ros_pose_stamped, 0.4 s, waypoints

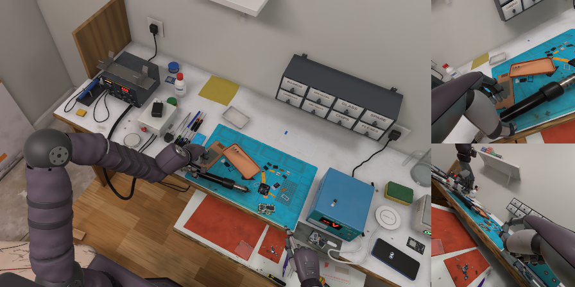R 492 -333 811, 50 30 -81, 70 41 58, 0, tips 35 89 106, 29 117 140, 6 32 67, -9 29 61, -21 30 56. L 605 81 838, 2 -17 -98, -99 -11 0, 52, tips 15 -9 140, 21 -76 141, 4 -76 140, -13 -77 136, -27 -79 121. Camera 75 -186 1932, 51 21 -84, 46 -89 6
right_pose: {position: {x: 0.4918, y: -0.3327, z: 0.8113}, orientation: {x: 0.472, y: 0.827, z: 0.267, w: 0.152}}
right_gripper: {position: 0.0000}
right_thumb: {thumb_x: 0.0347, thumb_y: 0.0890, thumb_z: 0.1056}
right_index: {index_x: 0.0293, index_y: 0.1174, index_z: 0.1402}
right_middle: {middle_x: 0.0056, middle_y: 0.0316, middle_z: 0.0670}
right_ring: {ring_x: -0.0085, ring_y: 0.0289, ring_z: 0.0610}
right_little: {little_x: -0.0210, little_y: 0.0301, little_z: 0.0559}
left_pose: {position: {x: 0.6052, y: 0.0813, z: 0.8380}, orientation: {x: 0.743, y: -0.664, z: 0.065, w: 0.058}}
left_gripper: {position: 0.0519}
left_thumb: {thumb_x: 0.0151, thumb_y: -0.0087, thumb_z: 0.1398}
left_index: {index_x: 0.0211, index_y: -0.0758, index_z: 0.1408}
left_middle: {middle_x: 0.0041, middle_y: -0.0755, middle_z: 0.1402}
left_ring: {ring_x: -0.0126, ring_y: -0.0768, ring_z: 0.1363}
left_little: {little_x: -0.0271, little_y: -0.0789, little_z: 0.1208}

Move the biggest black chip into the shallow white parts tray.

right_pose: {position: {x: 0.4917, y: -0.3330, z: 0.8112}, orientation: {x: 0.472, y: 0.828, z: 0.263, w: 0.150}}
right_thumb: {thumb_x: 0.0346, thumb_y: 0.0894, thumb_z: 0.1052}
right_middle: {middle_x: 0.0056, middle_y: 0.0309, middle_z: 0.0681}
right_little: {little_x: -0.0212, little_y: 0.0301, little_z: 0.0567}
left_pose: {position: {x: 0.6048, y: 0.0806, z: 0.8205}, orientation: {x: 0.741, y: -0.667, z: 0.063, w: 0.057}}
left_gripper: {position: 0.0407}
left_thumb: {thumb_x: 0.0151, thumb_y: -0.0131, thumb_z: 0.1388}
left_index: {index_x: 0.0210, index_y: -0.0724, index_z: 0.1398}
left_middle: {middle_x: 0.0043, middle_y: -0.0751, middle_z: 0.1407}
left_ring: {ring_x: -0.0126, ring_y: -0.0718, ring_z: 0.1363}
left_little: {little_x: -0.0271, little_y: -0.0749, little_z: 0.1208}
